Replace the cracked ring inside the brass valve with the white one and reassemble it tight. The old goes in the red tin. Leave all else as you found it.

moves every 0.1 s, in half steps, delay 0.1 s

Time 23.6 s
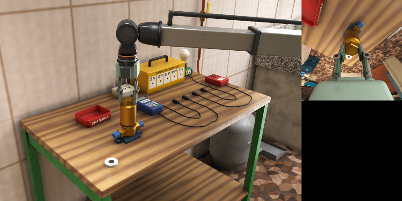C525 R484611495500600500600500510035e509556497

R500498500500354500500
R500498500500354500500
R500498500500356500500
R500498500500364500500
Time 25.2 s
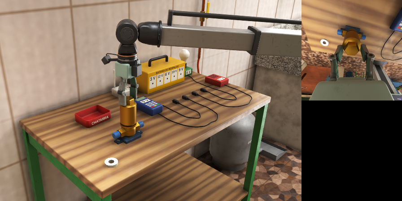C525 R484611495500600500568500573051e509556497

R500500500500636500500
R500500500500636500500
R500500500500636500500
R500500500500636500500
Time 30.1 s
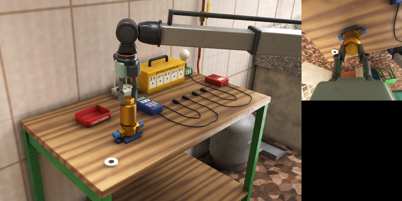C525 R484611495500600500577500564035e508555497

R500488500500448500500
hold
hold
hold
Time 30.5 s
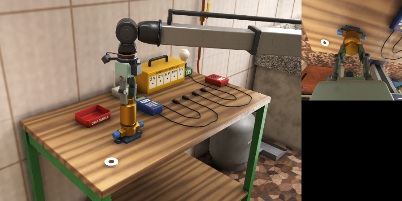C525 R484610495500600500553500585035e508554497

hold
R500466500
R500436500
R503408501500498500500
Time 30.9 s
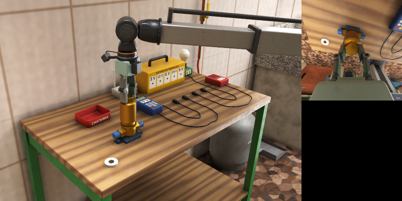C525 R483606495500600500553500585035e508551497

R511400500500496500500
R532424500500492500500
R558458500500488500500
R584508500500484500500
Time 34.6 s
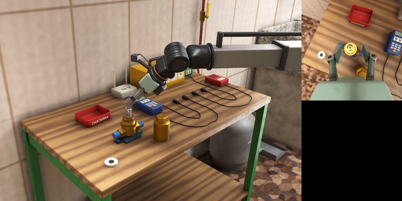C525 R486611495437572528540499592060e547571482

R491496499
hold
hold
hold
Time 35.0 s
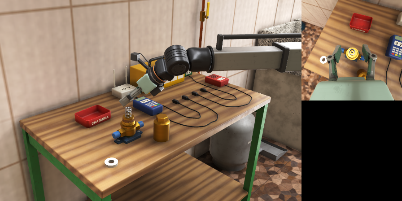C525 R484611495434569529540500591060e547571482

R500524500
R500548500
R500566500
R500568500
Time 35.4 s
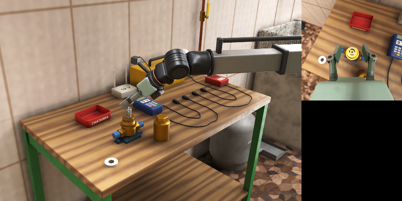C525 R484616495434569529540500592060e547577482

R500556500
R500542500
R500524500
hold
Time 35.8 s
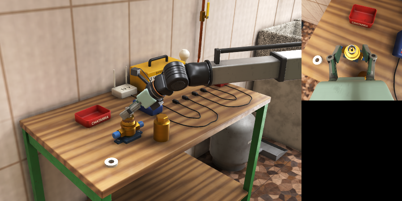C525 R484624495434569529540500591060e547583482

hold
hold
R500500500500500500460
R500500500500500500460
R500500500500500500460
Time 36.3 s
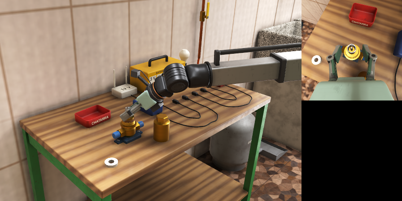C525 R484625495434569529540500591060e547584482

hold
R500500500500500500460
R500500500500500500490
R500488500500500500490
R500468500500500500490
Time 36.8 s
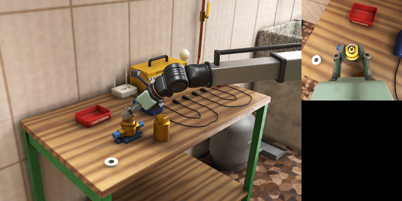C525 R484625495434569529540500591036e547584482

R500444500
R500426500
R500430500
R500454500
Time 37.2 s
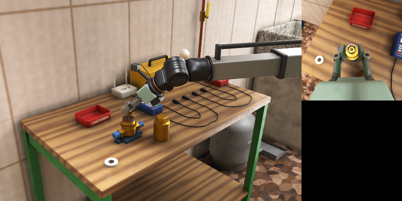C525 R484616495434569529540500592036e547575482

hold
hold
hold
hold
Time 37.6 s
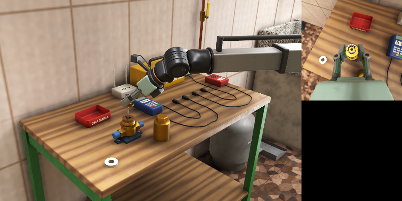C525 R484612495434569529540500591036e547573482

R509496481
R518496460
R533512432500498500500
R540534414
R544566406500496500500
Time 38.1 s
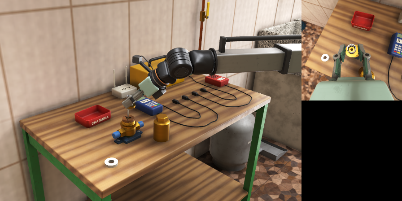C525 R488614486433569529540500592036e551574474

R540588414
R532608431500496500500
R524620449
R515614468
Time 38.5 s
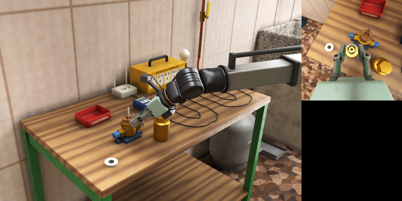C525 R493627475433569528538500592036e556588464

R508598482499498498500
R505574491
R503552497
R502528499
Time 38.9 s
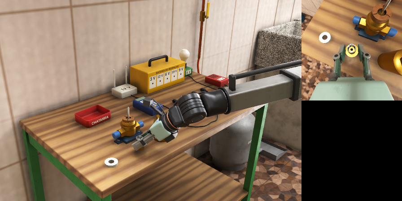C525 R495642472433569527538500593036e557600462

R500514500
hold
hold
hold
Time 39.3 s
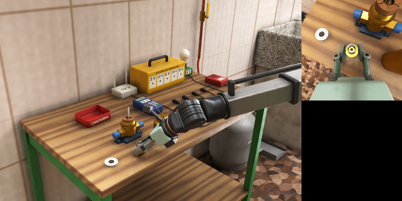C525 R495645471433569527537500593036e557602462

hold
R500502500500500500520
hold
hold
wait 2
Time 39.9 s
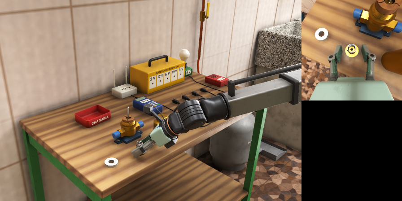C525 R495645471433569527537500593056e557602462

hold
R499484503
R498456505
R492426518500500500504
R484402535500502500500
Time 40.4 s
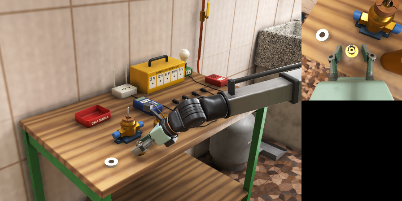C525 R495642472433569527537500593056e557597463

R475392554
R469392567500504500500
R465398577
R462406581500504500500
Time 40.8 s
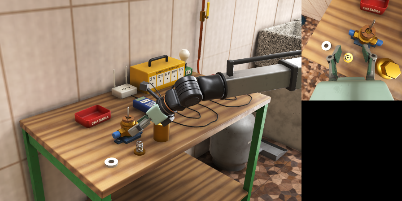C525 R490623482433569528539500592060e552582471

R464424580
R469444567
R477468549501502502500
R487484527
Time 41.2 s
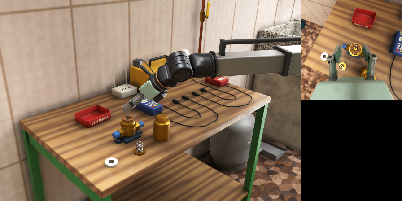C525 R485612493434569529540500592060e547572481

hold
hold
hold
hold
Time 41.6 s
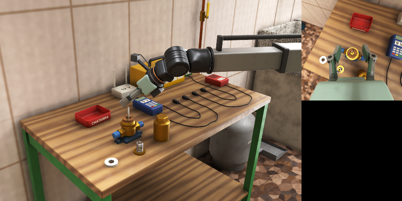C525 R484611495434569530541500591060e547572482

R500526500
R500552500
R500572500
R500574500
R500564500
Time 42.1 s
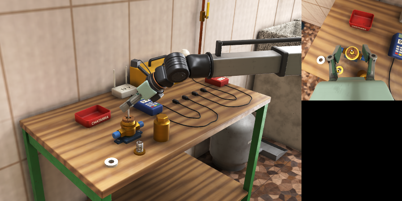C525 R484619495434569530541500591060e547580482

R500548500
R500528500
hold
hold
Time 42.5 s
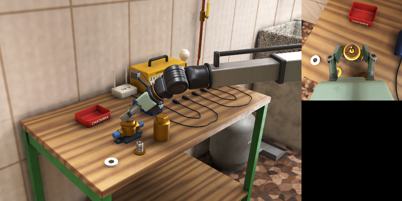C525 R484627495434569530541500591060e547586482

hold
R500500500500500500460
R500500500500500500460
R500500500500500500460
R500500500500500500460
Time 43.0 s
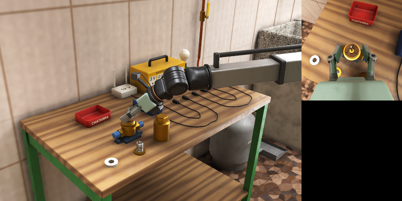C525 R484627495434569530541500591045e547586482

R500500500500500500462
hold
R500486500
R500460500
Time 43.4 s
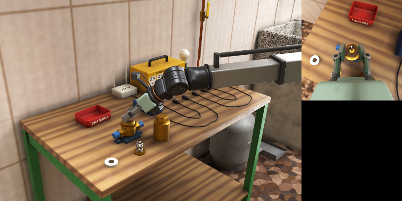C525 R484626495434569530541500591038e547586482

R500432500
R500414500
R500422500
R500448500
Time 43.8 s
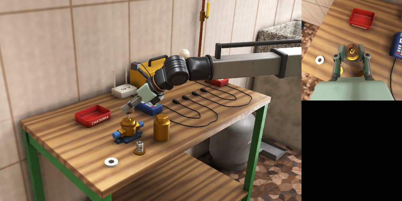C525 R484615495434569530540500591038e547575482

hold
hold
hold
hold
R484496513
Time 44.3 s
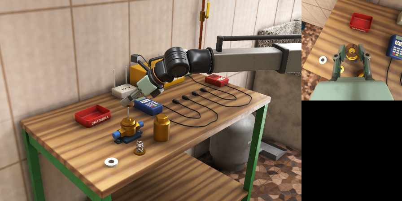C525 R484612495434569530541500591038e547573482

R467494529499502498500
R439502551499504498500
R417518567498504496500
R404534576497506497500
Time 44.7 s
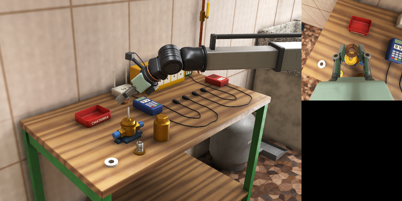C525 R476612501435569530542500591038e538572487

R398544583
R398548583499506498500
R399552585499506498500
R402558582499506498500
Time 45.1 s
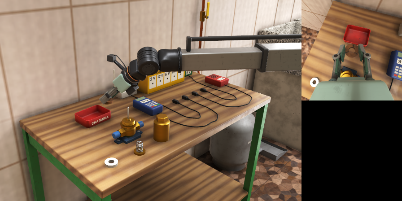C525 R460620515437571532545500589038e521578498

R406560578499506498500
R423556564499504498500
R440548549499504498500
R465532530
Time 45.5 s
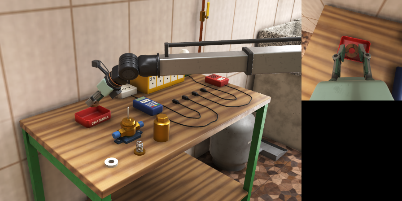C525 R446630527439572533547500588038e506586508

hold
hold
hold
hold
R496522495
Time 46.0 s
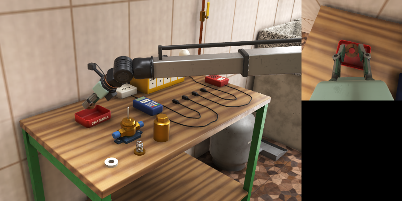C525 R444631528439572533548500588038e504588509

R494542492
R494558492
R496560495
R499550498
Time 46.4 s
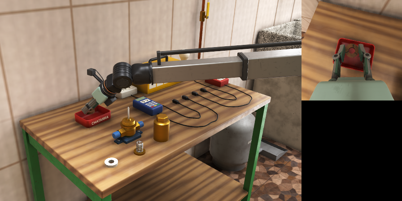C525 R443640527439572533548500588038e503595508

R500540500
R500522500
R500510500500500500510
R500504500500500500508
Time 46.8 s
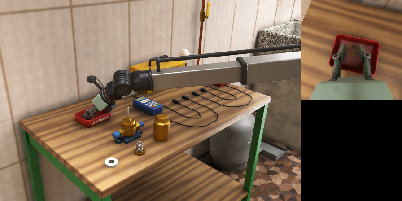C525 R443643527439572533548500588038e503599508

hold
hold
hold
hold
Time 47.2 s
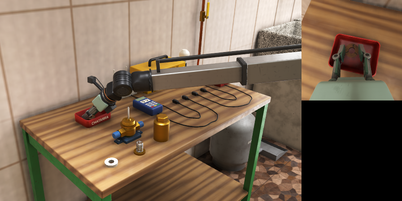C525 R443644527439572533548500588041e503600508

hold
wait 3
R500468500
R502436495500500500514
R510410476500494500500
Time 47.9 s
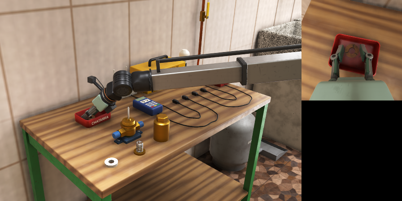C525 R443642527439572533548500588046e503596508

R520404453500486500500
R533418422500482500500
R542432398500478500500
R551454382498478501500
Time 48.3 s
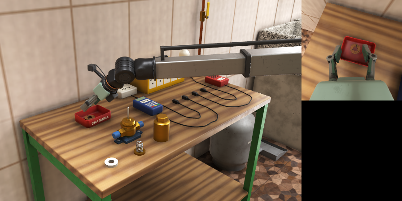C525 R447627518437572529542500591060e509583501

R553468376498478501500
R554480369499478503500
R554488369501478502500
R555498367501478502500
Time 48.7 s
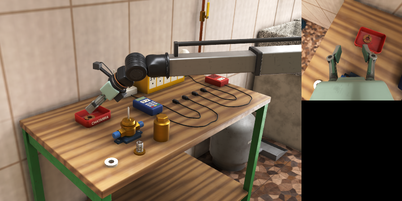C525 R456621495433571519528501596060e519580487

R556504369501478502500
R556510369500476504500
R554516369500476504500
R554526374500478504500
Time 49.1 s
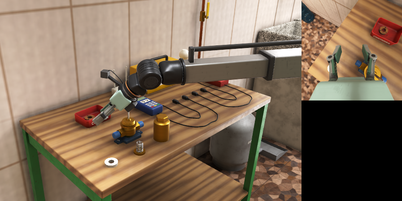C525 R465623474430570511516501599060e530582473

R550536380502478506500
R542544403502482504500
R530548431502486504500
R516536461
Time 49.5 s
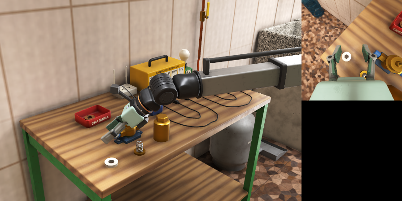C525 R473629457427568504506500600060e538588461

hold
hold
hold
hold
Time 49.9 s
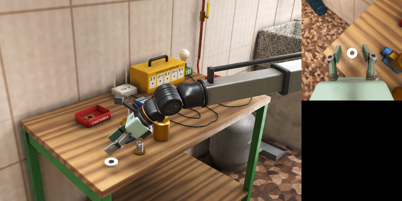C525 R473631455427568503504500600060e539590459

R500524500500498500500
R500548500
R500566500
R500566500
